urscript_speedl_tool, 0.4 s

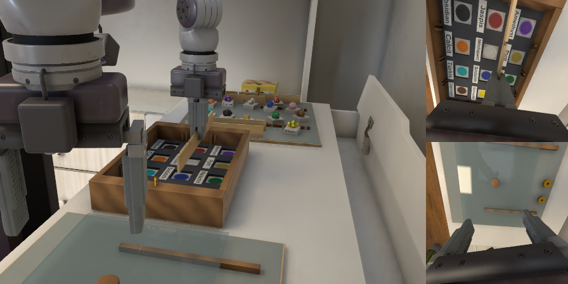R -116 190 299, 0 100 0, 100 0 6, 94. L -23 261 713, 0 100 -2, 98 0 -20, 3. Base. Camera 361, 1 37 93, 100 -2 0

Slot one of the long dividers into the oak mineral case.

speedl(in_tool([0.000, 0.000, 0.000, 0.00, 0.00, 0.00]), a=5) # right
rq_move(0) # right
speedl(in_tool([-0.007, 0.001, 0.016, 0.00, -0.02, 0.03]), a=5) # left
rq_move(255) # left
set_base([0.000, 0.000, 0.000])
